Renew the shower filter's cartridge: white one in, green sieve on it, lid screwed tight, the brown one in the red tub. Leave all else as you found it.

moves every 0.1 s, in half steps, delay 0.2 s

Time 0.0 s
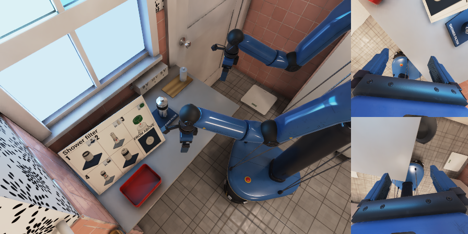C560 R561715447498600499530502596094e637682437 L503715345494600503497497600094e585675335

hold
B502501501
B508504505
B515507509
B521510513
L492506498 B526513516
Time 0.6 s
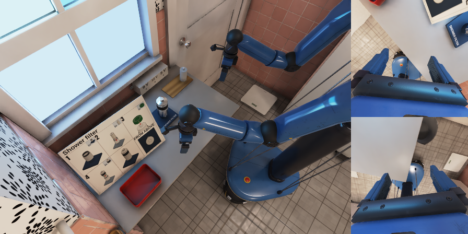C560 R559714446498600499528502596094e635682436 L502714343493600503496497600094e583675335

R494502498 B529515518
B530515518
B528514517
B525512516
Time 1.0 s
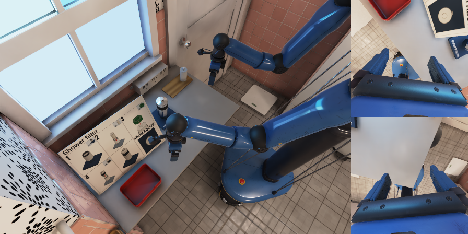C560 R544715440498600499524502597094e620682433 L492715335494600502491497600094e573675329

B521510513
B515507509
B507504505
hold
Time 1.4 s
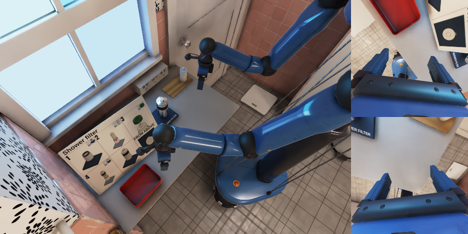C560 R527715432498600499519501598094e605682430 L480715324494600502486497599094e563675323

hold
hold
hold
hold
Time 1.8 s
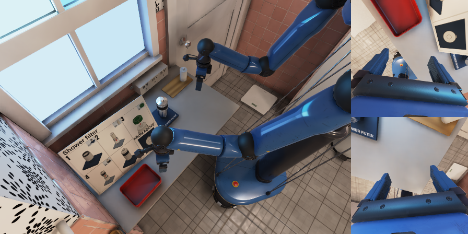C560 R526715431498600499519502598094e603682429 L480714323493600502486497599094e562675322

hold
hold
hold
hold
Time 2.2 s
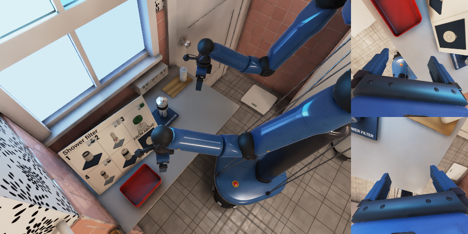C560 R526715431498600499519502598094e603682429 L480715323494600502486497599094e562675322

R502500500 L502500500
R500510500e500510500 L500508500e500510500
R500524500e500526500 L500524500e500526500
R500538500e500538500 L500540500e500538500
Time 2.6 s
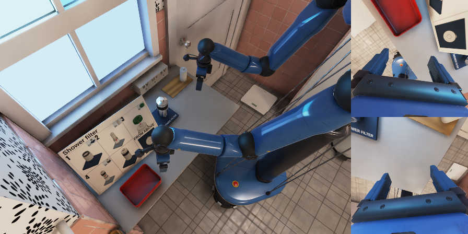C560 R526715431498600499519502598094e603682429 L480715323493600502486497599094e562675322

R500548500e502542500 L500550500e502542500
R500552500e502542500 L500550500e502542500
R500544500e500540500 L500542500e500540500
R500538500e500540500 L502538500e500540500
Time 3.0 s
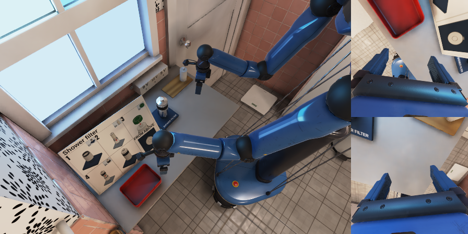C560 R526725431498600499519502598094e603689429 L480724323494600502486497599094e562682322

R500538500e500540500 L502540500e500540500
R500538500e500540500 L500540500e500540500
R500538500e500540500 L500538500e498540500
R500534500e498540500 L500532500e498540500
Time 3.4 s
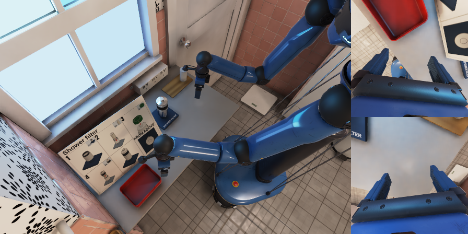C560 R526734431498600499519502598094e603698429 L480734323493600502486497599094e562691322

R502522500e496536500 L500522500e498534500
hold
R500500500
hold
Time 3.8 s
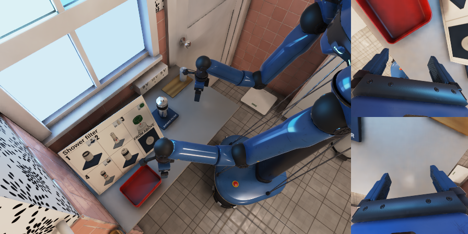C560 R526740431498600499519502598094e603707429 L480740323494600502486497599094e562700322

hold
R488494493500502506500 L505500526498502508460
R471484485497504514500 L510500556493506518460
R453472476497508522500 L512500581491510526460
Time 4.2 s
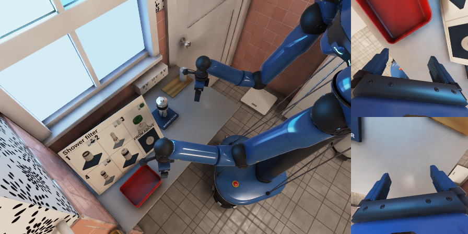C560 R526740431498600499519502598094e603707429 L480739323493600502486497599094e562700322

R439464469495510528500 L516498593491512532460
R433460465495510528500 L518500597494514534463
R432460463497510524500 L518504595499516532500
R430460461497512518500 L518506593501516532500
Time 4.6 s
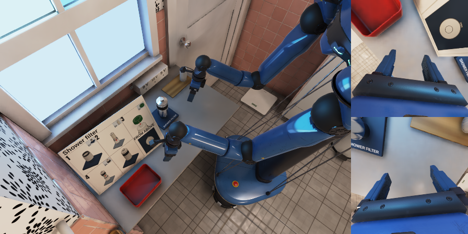C560 R516734426483598497524507597094e601706428 L483739339476597497493501600063e573705328

R432460461496512510500 L518506593501518532500
R432458461496512502500 L518504593503518530500
R432456461498512494500 L518504593505520530500
R434456459499512486500 L518504591507520530500
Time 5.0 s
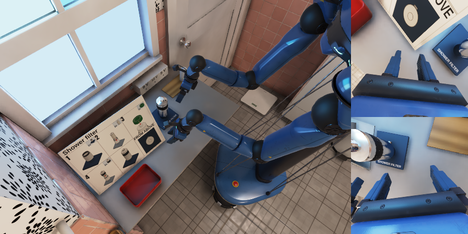C560 R501725417470595496531513594094e591703425 L487740360452588501505502600040e586708330

R436458459499512480500 L518504589507522528500
R438462461499512476500 L518502589509522528500
R443470465499510474500 L518502585509522526500
R459482474501508474500 L517502569507518522500
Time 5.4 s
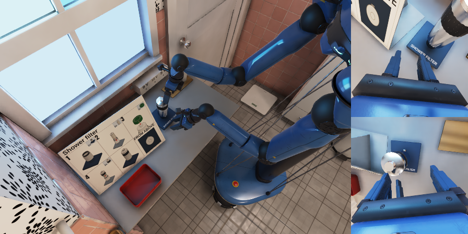C560 R485715408482598498542510590094e571690420 L491741382433573514522501598040e594710329

R475494483503508478500 L512502549505512516500
R488498491501522488500 L507502526504508508500
R498498496500544496500
R502500500500570500500
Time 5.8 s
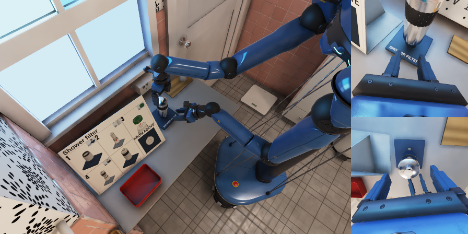C560 R476712403500600500550500587094e554672416 L494741396426562525533501595040e598710328

R502500500500592502500
R500500502500602500500
R500500500500604500500
R500498500500604500500
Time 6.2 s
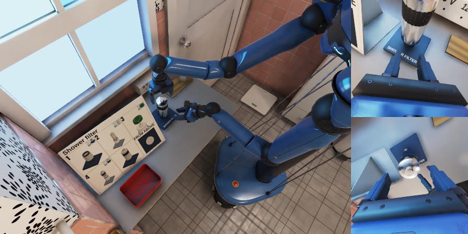C560 R477712402500600500589500545094e553671415 L494741396426561526534500594040e598710328

R500500500500604500500
R500498500500604500500
R502500500500604500500
R502500500500602500500
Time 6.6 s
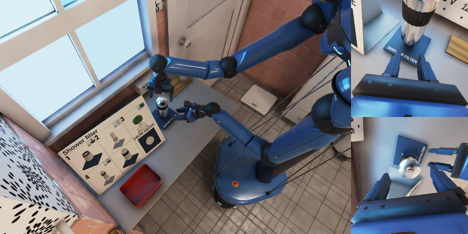C560 R476712402500600500597500477094e553671415 L494741396426561526534500594040e598710328

R500500500500602500500
R500498500500604500500
R500498500500604500500
R500500500500604500500
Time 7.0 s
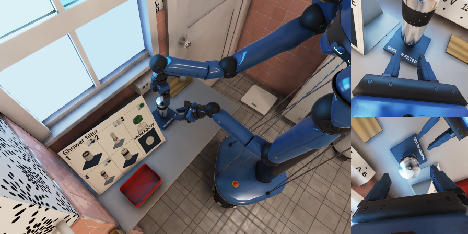C560 R476712402500600500544500410094e553671415 L494741396426561526534500594040e598710328

R500500500500604500500
R500500500500604500500
R500498500500604500500
R502498500500602500500
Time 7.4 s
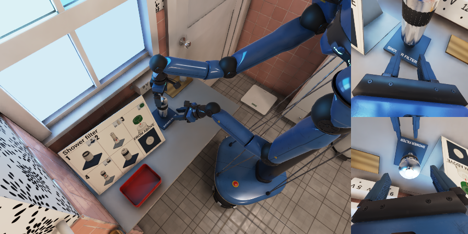C560 R476712402500600500477500403094e553671415 L494741396426561526534500594040e598710328

R502500500500598500500
R500500500500580500500
R500500500500558500500
R500500500500530500500
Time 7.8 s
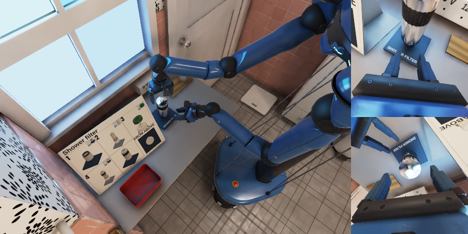C560 R476712402500600500415500447094e553671415 L494741396426561526534500594040e598710328

hold
hold
R500516500500500502486 L484514503
R498536500 L470528509
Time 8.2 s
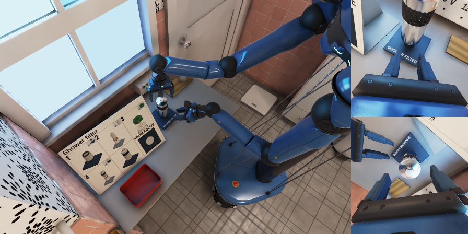C560 R476712402500600500404500472094e553671415 L494741396426561526534500594040e598710328

R498554500 L465538512
R498562500 L469542511500498498500
R500562500 L484536505
R500552500 L496526502
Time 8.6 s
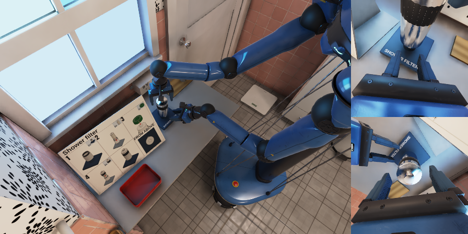C560 R476721402500600500404500472083e554672416 L488748398426562526533500594040e594709331

R502534500 L502518500
R502518498 L502512498
R500508500 L500512498500500500500
hold
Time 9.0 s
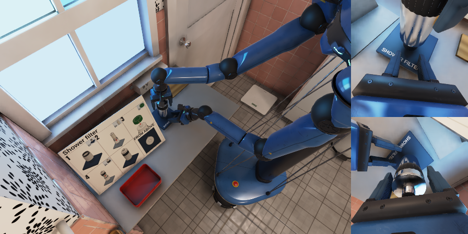C560 R476731402500600500404500472080e555673416 L487753399425561526533500594040e592709333

hold
R498500500500500500468
hold
hold
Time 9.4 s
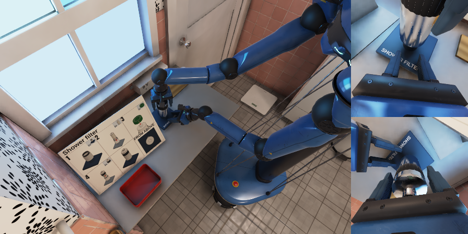C560 R476732402499600500404500472080e555673416 L486753399425560526533500594040e592709333

hold
hold
hold
hold
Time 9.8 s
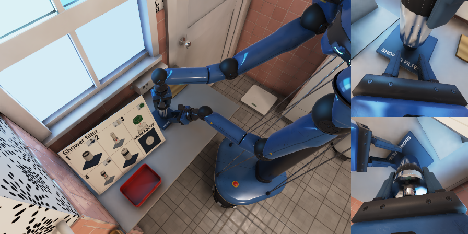C560 R476732402499600500404499472060e555673416 L487753399425560526533500594040e592709333

hold
hold
hold
R496502500
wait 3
R496502500500480500500
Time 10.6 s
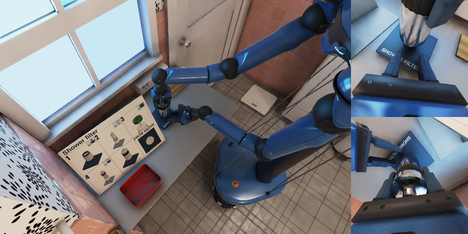C560 R476732402499600500404499471060e555673416 L487753399425560526533500594040e592709333

R496502500500454500500
R496502500500426500500
R496500500500404500500
R496500500500396500500
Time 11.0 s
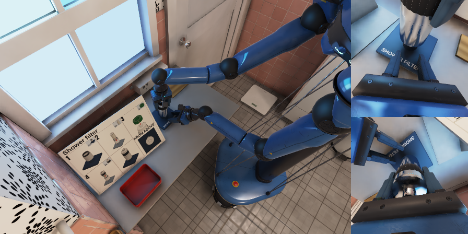C560 R476731402499600500413499451060e555673416 L487753399425560526533500594040e592709333

R496500500500394500500
R496500500500394500500
R496500500500394500500
R496500500500394500500
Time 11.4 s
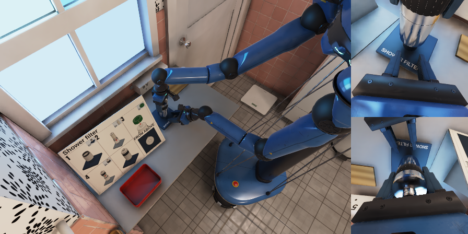C560 R476731402500600499472499404060e555673416 L487753399425560526533500594040e592709333

R496502500500394500500
R496502500500396500500
R496502500500396500500
R496502500500394500500
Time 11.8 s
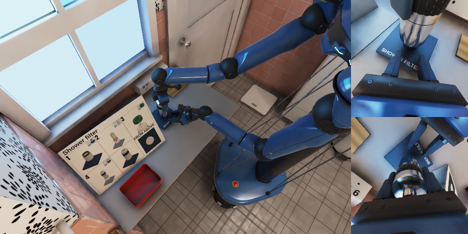C560 R476731402500600499540499408060e555673416 L487753399425560526533500594040e592709333

R496502500500394500500
R496502500500394500500
R496500500500394500500
R496500500500396500500
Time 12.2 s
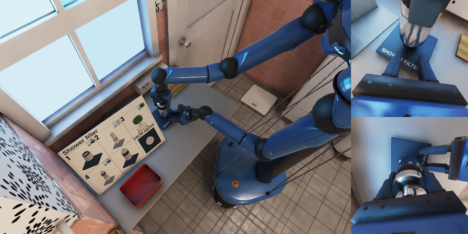C560 R476731402500600499593499464060e554673416 L487753399425560526533500594040e592709333

R496500500500396500500
R496500500500394500500
R496500500500394500500
R496500500500394500500
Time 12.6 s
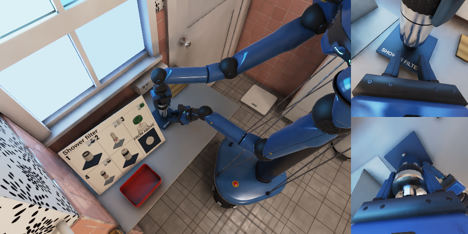C560 R476731403501600500587499550060e554672416 L487753399425560526533500594040e592709333

R496500500500398500500
R496502500500418500500
R496502500500442500510
R498502500500468500509
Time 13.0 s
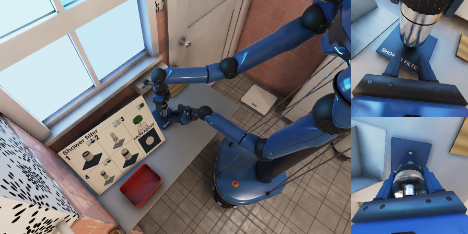C560 R476731402501600500529500596060e554672416 L487753399425560526533500594040e592709333

hold
hold
hold
R498500500
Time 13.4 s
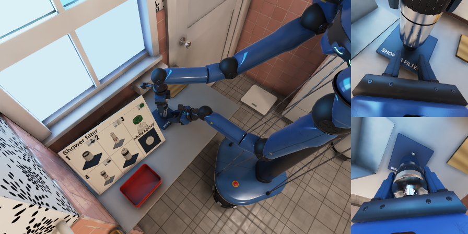C560 R476731402500600500509500600069e554672416 L486753399425560526533500594040e592709333

R498500500500502500500
R498500500500520500500
R500502500500542500500
R500502500500568500500
R498500500500590500500
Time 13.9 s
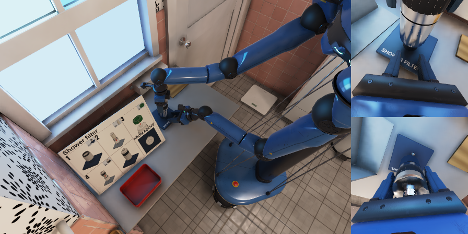C560 R476731402500600500516500599069e554672416 L487753399425560526533500594040e592709333

R498500502500600500500
R498500502500602500500
R498502500500602500500
R498500500500602500500
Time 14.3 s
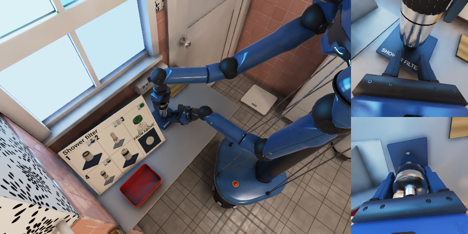C560 R476731402500600500571500571069e554672416 L487753399425560526533500594040e592709333

R500500500500602500500
R500502500500602500500
R498502500500602500500
R498500500500600500500
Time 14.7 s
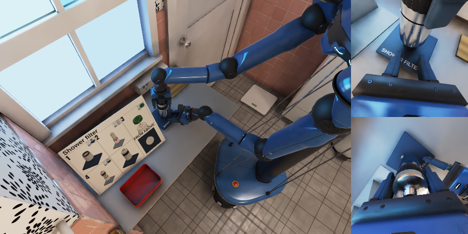C560 R476731402500600500599500511069e555673416 L487753399425560526533500594040e592709333

R498500500500600500500
R498502500500602500500
R498500500500602500500
R498500500498602500500
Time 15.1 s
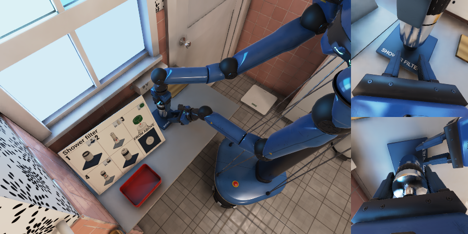C560 R476731402500600500573500431069e555673416 L487753399425560526533500594040e592709333

R498500500498602500500
R498502502500602500500
R498500500500602500500
R500500500500602500500
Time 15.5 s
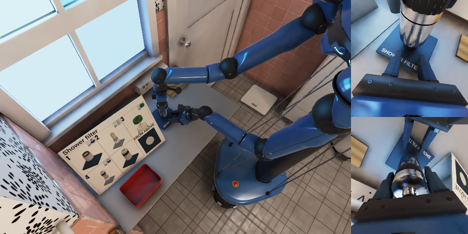C560 R476731402500600499503499400069e555673416 L487753399425560526533500594040e592709333

R500502500500600500500
R498502500500600500500
R498500500500602500500
R498500502498602500500
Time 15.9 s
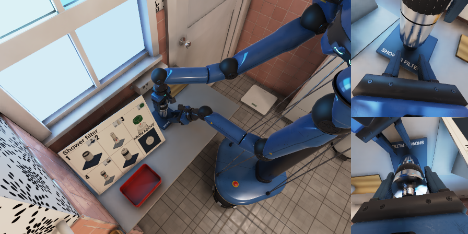C560 R476731402499600500440500420069e555673416 L487753399425560526533500594040e592709333

R498502502498602500500
R498502500500598500500
R498500500500578500500
R500500500500554500500
